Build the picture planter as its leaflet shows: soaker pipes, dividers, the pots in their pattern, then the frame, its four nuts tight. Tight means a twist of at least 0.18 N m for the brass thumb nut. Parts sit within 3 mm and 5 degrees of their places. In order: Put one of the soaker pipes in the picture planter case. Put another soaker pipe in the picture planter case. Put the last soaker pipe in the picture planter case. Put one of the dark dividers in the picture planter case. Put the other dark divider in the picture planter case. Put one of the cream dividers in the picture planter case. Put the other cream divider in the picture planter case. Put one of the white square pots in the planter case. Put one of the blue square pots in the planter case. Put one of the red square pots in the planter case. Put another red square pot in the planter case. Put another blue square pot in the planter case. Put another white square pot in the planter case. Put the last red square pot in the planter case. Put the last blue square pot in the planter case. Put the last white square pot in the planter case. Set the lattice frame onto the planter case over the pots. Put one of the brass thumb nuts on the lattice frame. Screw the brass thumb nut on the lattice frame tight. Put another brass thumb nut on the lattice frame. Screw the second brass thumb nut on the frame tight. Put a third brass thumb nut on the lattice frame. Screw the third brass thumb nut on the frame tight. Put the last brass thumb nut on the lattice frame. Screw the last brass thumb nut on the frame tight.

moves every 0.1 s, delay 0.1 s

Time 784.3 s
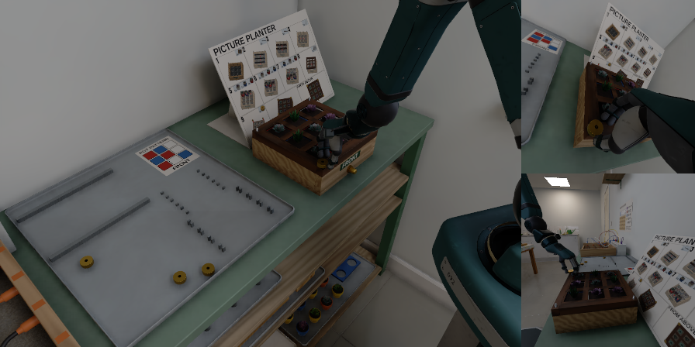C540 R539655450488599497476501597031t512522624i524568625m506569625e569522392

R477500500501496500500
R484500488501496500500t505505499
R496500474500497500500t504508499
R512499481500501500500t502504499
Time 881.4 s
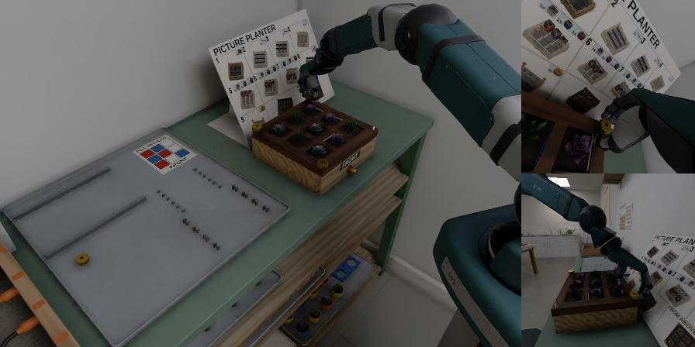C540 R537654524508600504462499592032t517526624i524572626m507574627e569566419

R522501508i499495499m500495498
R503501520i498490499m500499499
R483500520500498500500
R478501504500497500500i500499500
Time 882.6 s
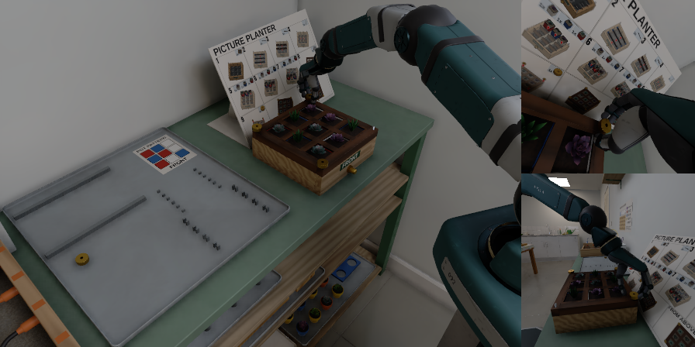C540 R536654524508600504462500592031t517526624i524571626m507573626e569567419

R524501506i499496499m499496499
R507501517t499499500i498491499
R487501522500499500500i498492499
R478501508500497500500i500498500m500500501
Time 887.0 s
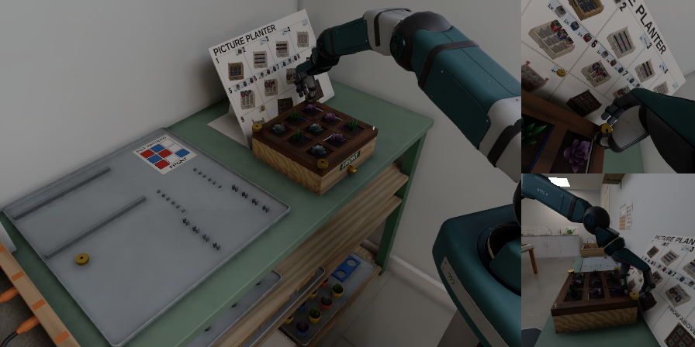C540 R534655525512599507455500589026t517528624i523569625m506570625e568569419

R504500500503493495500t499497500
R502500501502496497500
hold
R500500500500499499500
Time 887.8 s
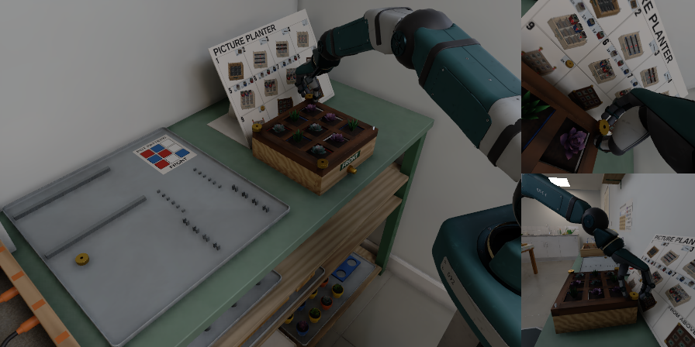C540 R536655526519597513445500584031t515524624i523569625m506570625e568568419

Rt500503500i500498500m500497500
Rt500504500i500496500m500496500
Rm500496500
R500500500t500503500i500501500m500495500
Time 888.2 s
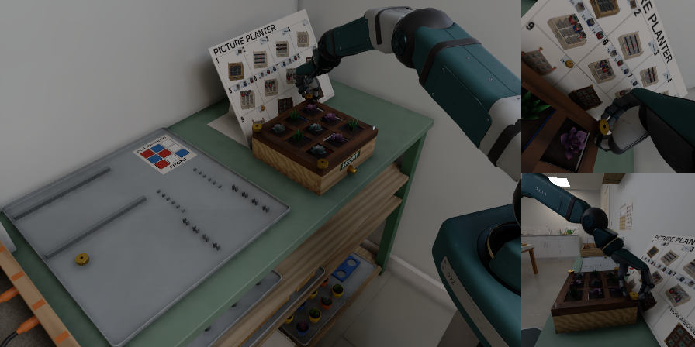C540 R536655526519597513445500584025t515527624i524567625m506566625e568568419

Rt500503500m500495500
Rm500498500
Rt500503500m500501500
Rt500507498i500496499m500495498
Rt502518494i499490497m500489495
Rt502523492i499487497m499486494
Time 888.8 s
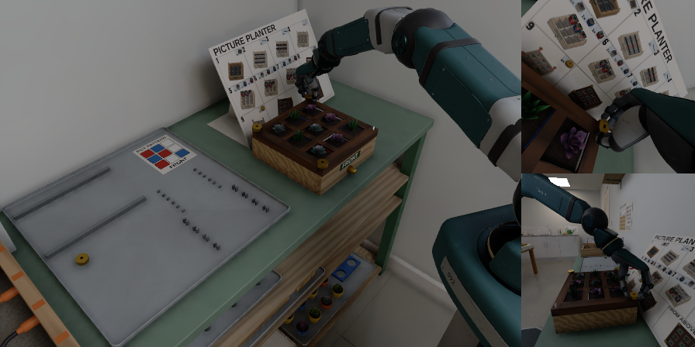C540 R536655526519597513445500584021t515530624i524568625m506564625e568568419

Rt502519494i499491498m499488496
Ri499491498m499489496
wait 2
R500500500498503502500
R500499501497507505500
R500499501496511507500
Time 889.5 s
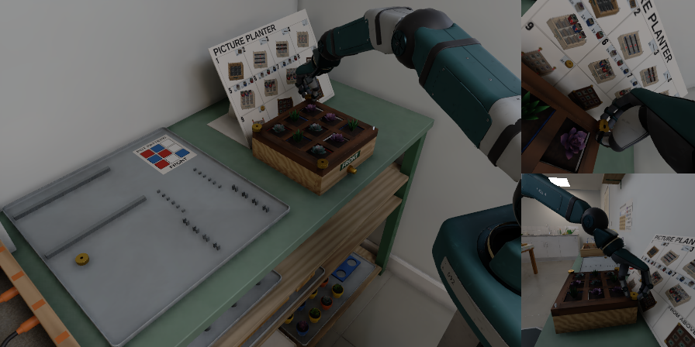C540 R536655526519598511446500584018t515531624i524566625m505563625e568569419

R501499501496513509500
R501500502496514509500t503523491i498491497m500488494
R502500501497514510500t505526490i498489497m500487494
R502499501497514510500t506529488i498488496m500485493
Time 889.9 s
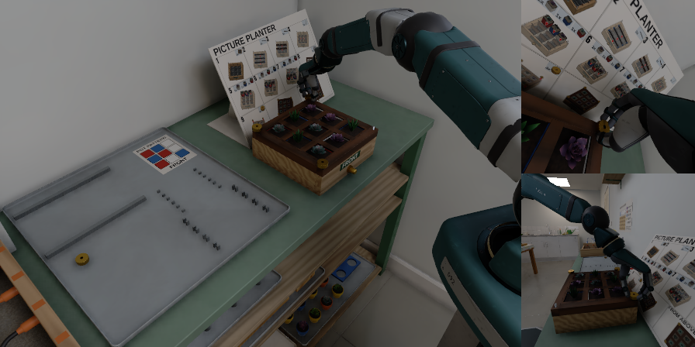C540 R536655526508600503462500592018t513531624i524565625m505562625e569570420

R502499501497514510500
R502500501498514510500
R502500501498515510500t508529488
R503500500499515511500
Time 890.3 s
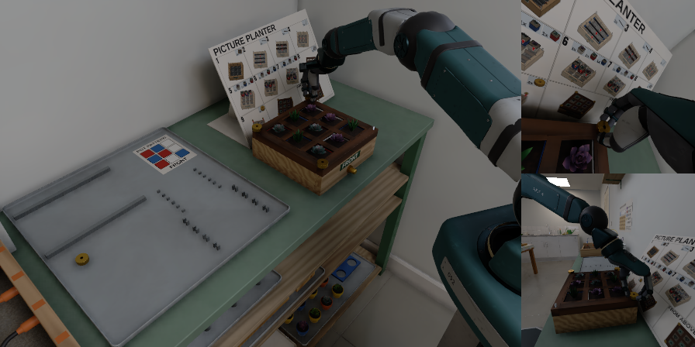C540 R536655526494600499481500598017t512531624i524564625m506562625e570570420

R503500500500514511500
R502500500500514511500
R502500500500513511500t510529488
R502501500500511509500
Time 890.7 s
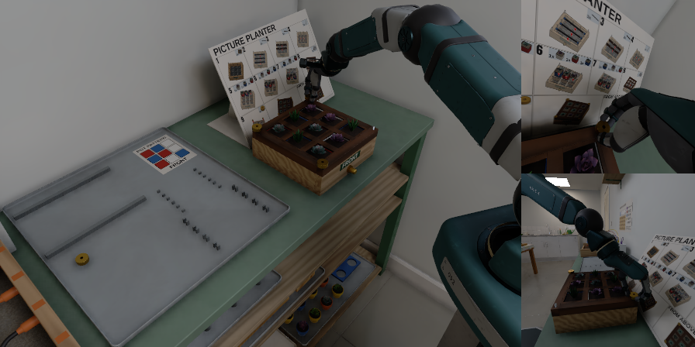C540 R537655526477597501504500600017t511531623i524564625m506563625e571566419

R501501500501509508500
R501500500501506505500t512529487m499485494
hold
hold
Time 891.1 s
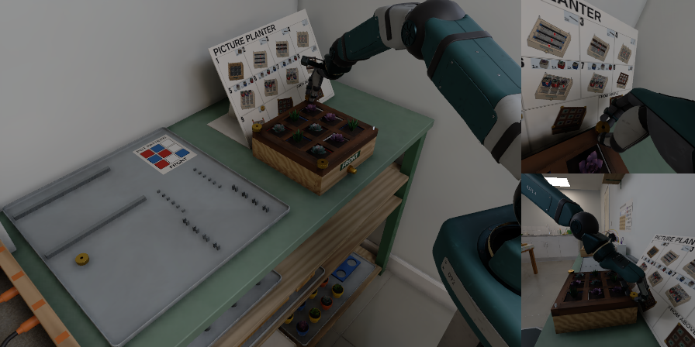C540 R537655526469595505515499599017t511531623i524564624m506563625e571564419

hold
R499500500
Rt512529488i497488496m499488495
hold
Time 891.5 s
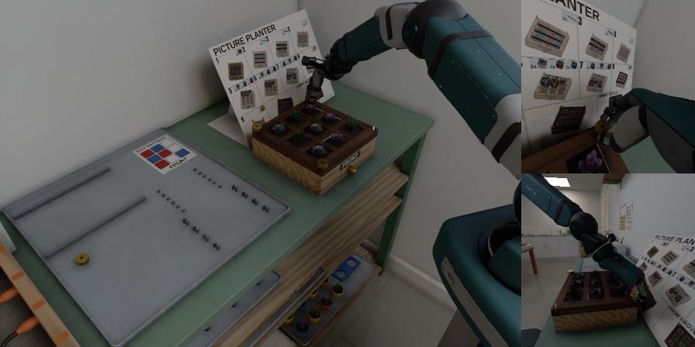C540 R537655526469595505515500599016t512532623i524565625m505561624e571564419

hold
Rt508518494i499492497m500493497
Rt501503500i500498500m501499500
Rt500498500i501502500m501502500
Rt500497500i500504500m500504500
Rt501496500i500505500m500505500
Rt501497500i500503500
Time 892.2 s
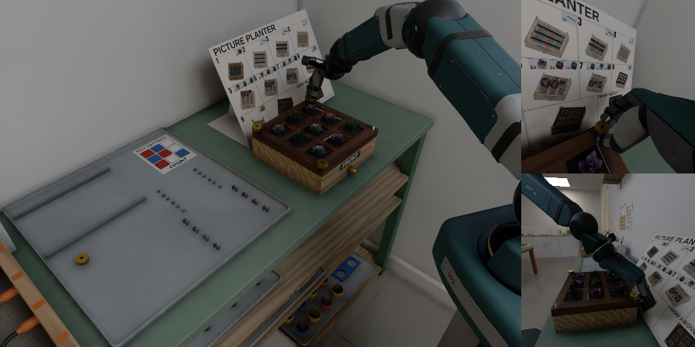C540 R537655526469595505515500599021t511529624i524567625m505562624e571564419

Ri500499500
Rt501498500i500498500m500502500
Rt502498500i500499500m501502500
Rt502498501
Rt502499501i500501501m501502501
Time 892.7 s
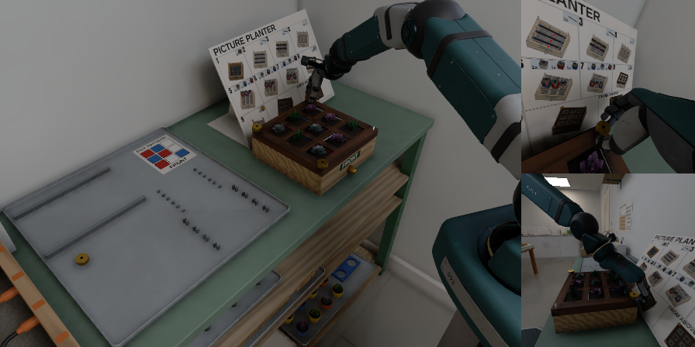C540 R537655526469595505515499599028t513525624i524568625m506568625e571564419

hold
hold
R499500501500492493500
R498500502500484486500
R496500502501477481500
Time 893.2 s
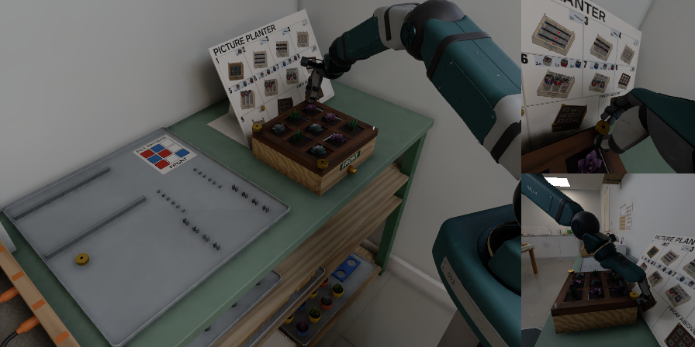C540 R537655526474597503508499600030t515524625i524569626m507569626e571565419

R496499501501472479500
R496499499503470478500
R496500499505470479500
R497501498507474482500
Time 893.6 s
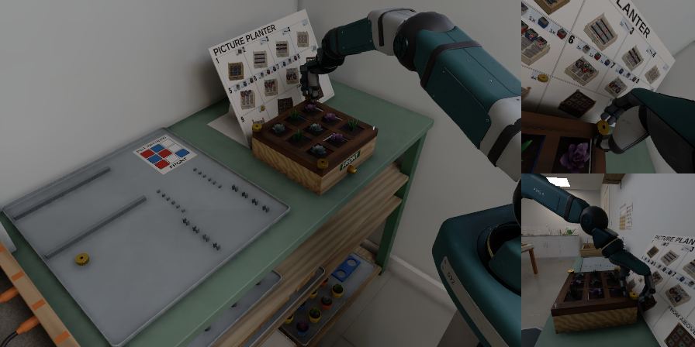C540 R537655526504600502468499595030t515525625i524569626m507569626e569570420

R497500498506479486500
R498500499504488492500
R499500500501495497500
R500500500
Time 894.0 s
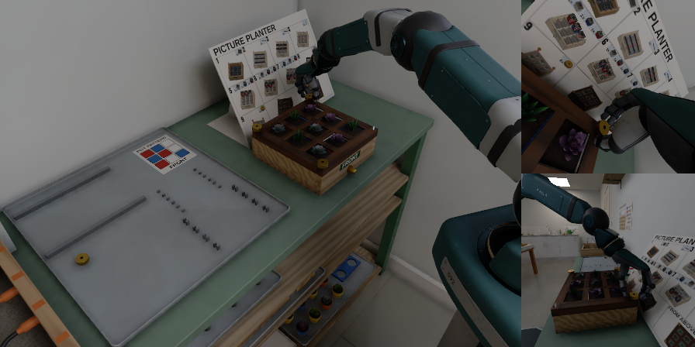C540 R536655526519597512445500584030t515525625i524569626m507569626e568570419

R500500499500500500500
hold
hold
Rt500506500i500493500m500494500
hold
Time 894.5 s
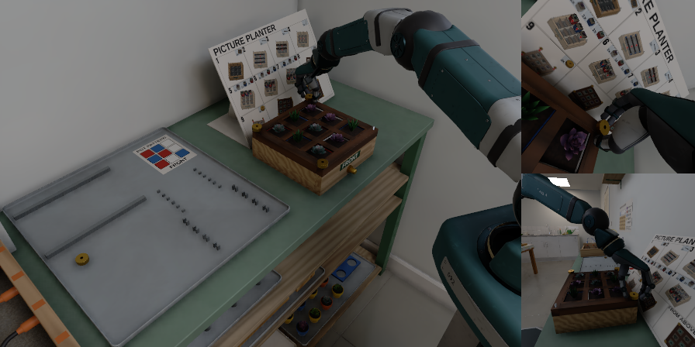C540 R536655526519597512445501584029t515525625i524569626m507569626e568569419

Rt500506500i500493500m500494500
Rt500500499i499498500m500494500
Rt501507498i499494498m500497498
R501500500t502519494i498488496m499492496
Rt503530489i497483494m499487493
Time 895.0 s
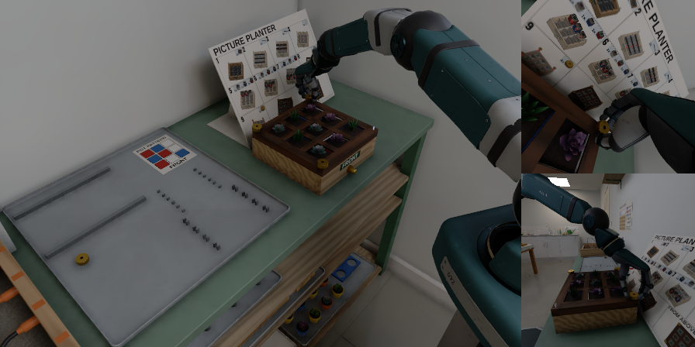C540 R536655526519597512445501584019t515529624i524563626m506563625e568569419

Rt504533487i497482494m499486494
Ri497482493m499486494
Rt504525491i498485495m500489496
Rt503522492i497486495m500491496
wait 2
R501499500499504502500
R501499500497507505500
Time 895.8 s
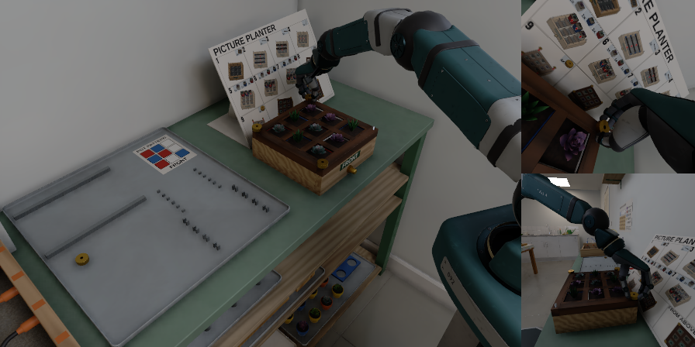C540 R536655526519597512445500584018t514530624i524563626m506562625e568569419

R501498500496511507500
R502498500496513509500t505526491i498485495m499489495
R502498500496514509500t506528489i498483494m499487494
R502498500496514509500t508531487i497482493m499485493
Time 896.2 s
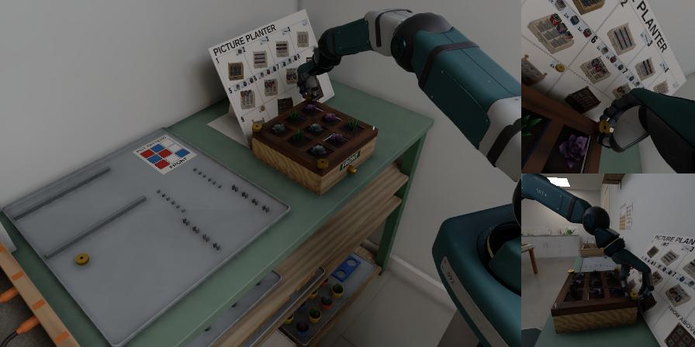C540 R536655526511599505457500590018t512530624i524563626m506563625e568570419

R502498501497514510500
R502498500498514510500m500486494
R503498500498514510500t511530487
R503498500498515510500
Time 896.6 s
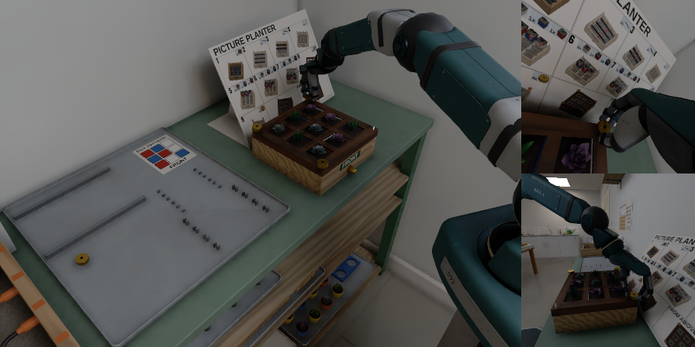C540 R536655526496600499479500598016t509532623i525562626m506562624e570570420

R503498500499515511500
R503499500500514511500
R503499500500514511500t514530488i496482493
R503499500500513511500
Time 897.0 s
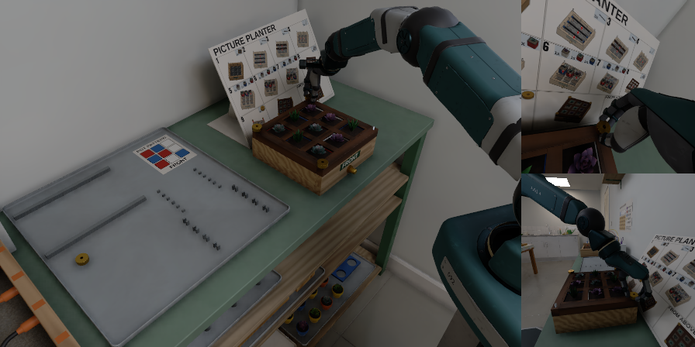C540 R537655526481598500499499600015t508532623i525563626m506562624e571567419

R502499500500512509500t516530488i496481493
R502499500500509508500
R502499500501506505500t516531487
hold
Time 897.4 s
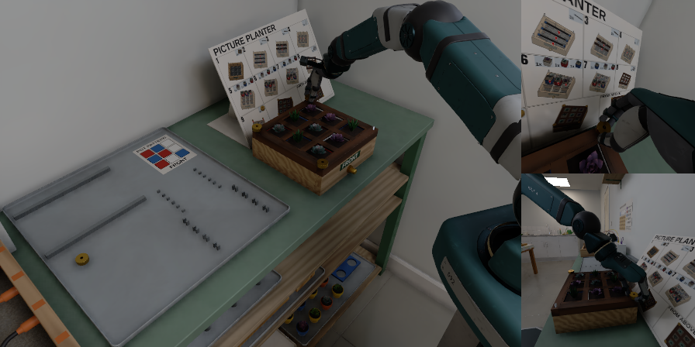C540 R536655526470595504513500599017t510531624i524562626m506563625e571565419

hold
hold
hold
R502499500t514531486
hold
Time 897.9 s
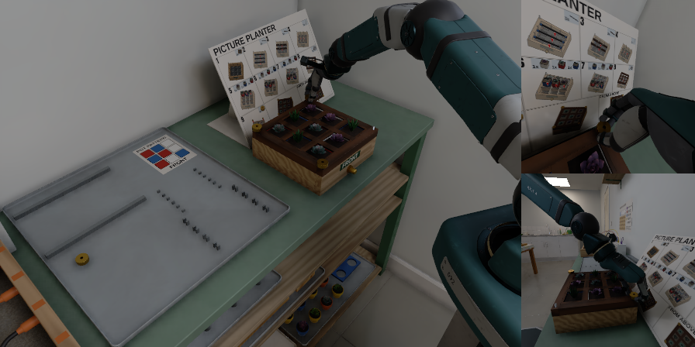C540 R537655526469595505514500599017t512531624i524562626m506563625e571564419

R502498500
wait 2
Rt507517495i498490497m499492497
Rt499500500i500499500m500499500
Rt500498500i500502500m500502500
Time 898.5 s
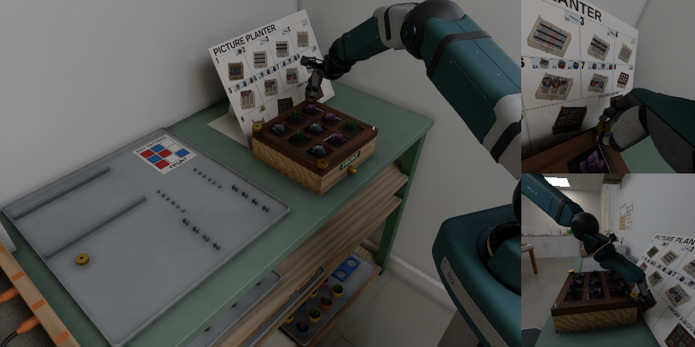C540 R537655526469595505514500599018t514530624i525563626m506563625e571564419

R502499500t500496500i500504500m500504500
Rt502494500i500508499m500507500
Rt502495500i499507499
Rt502498500i499503499m500502500
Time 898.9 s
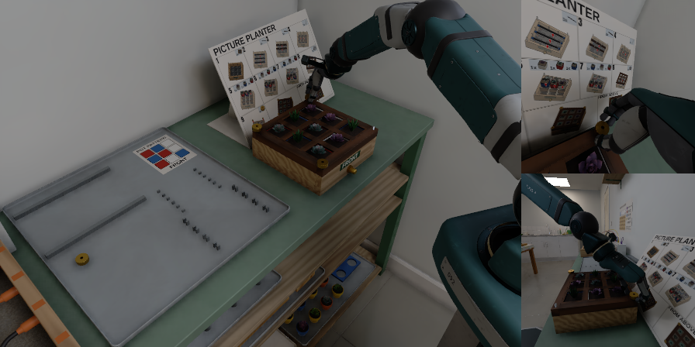C540 R537654526469595505515500599029t514525624i525568626m506568625e571564419

hold
Rm500499500
Ri500499500
R500500500
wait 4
R499500499
hold
R499500500
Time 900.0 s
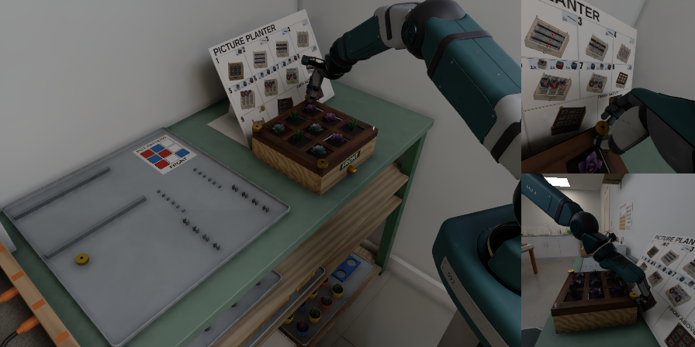C540 R537655526469595505515500599031t515524624i524569625m506569625e571564419

hold
hold
R500485500t500497500i500503500m500503500
R498470497500499500500
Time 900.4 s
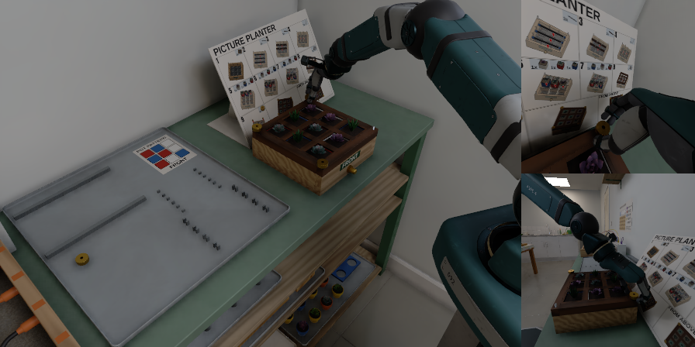C540 R537655526469595505515500599031t515524624i524569625m506569625e571564419

R488464487500496499500t500498500
R475470475499493498500
R464480465500491497500
R458491459500489497500
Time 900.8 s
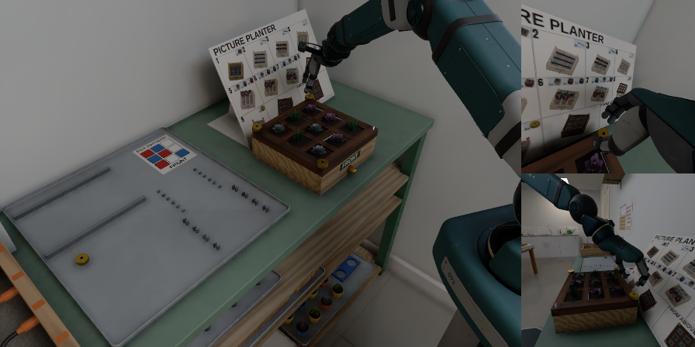C540 R530641519470595503509500600036t515521624i524572625m506572625e568549413

R456497457500488497500
R455499457500487497500
R454499456500487497500
R454500456500487497500
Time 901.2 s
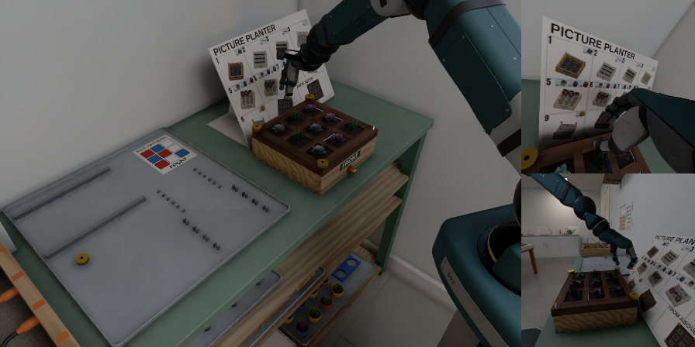C540 R515640503474597500493498600036t515521624i524572625m506572625e563543407

R454500456500487497500
R454500456500486497500
R454499455500486497500
R454499455501486497500
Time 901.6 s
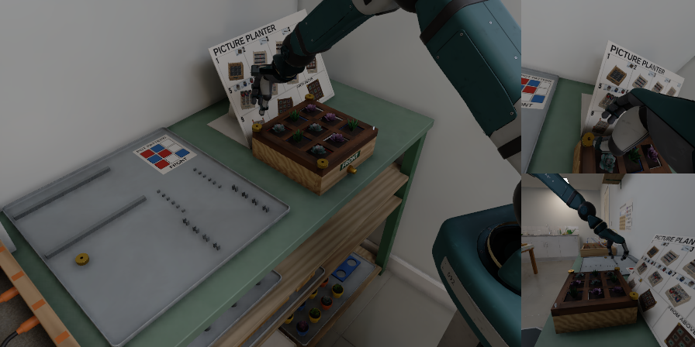C540 R497640485479598496474499597036t515521624i524572625m506572625e555538400

R454500455501486498500
R454500456501486498500
R454500455501486497500
R455500455501486497500
